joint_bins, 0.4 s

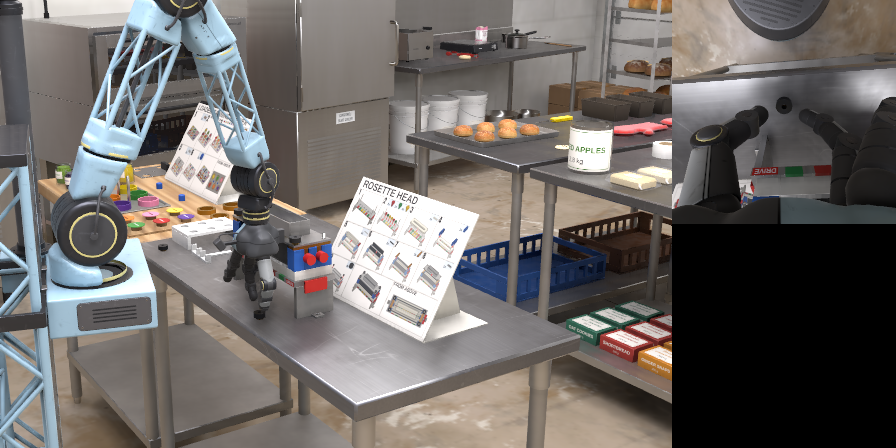R joints -5 18 15 143 -14 20 -67, 424 124 56, 0 0 -100, -16 99 0, 42, tips 0 -34 176, 30 123 159, 0 31 178, -30 125 157. Torso joints 531. Base. Camera 19 -1886 841, 27 92 -29, 96 -28 0

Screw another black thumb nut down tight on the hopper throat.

120 142 119 128 118 114 136 70 128 128 128 128 128 128 128 128 128 128 128 128 128 128 128 128
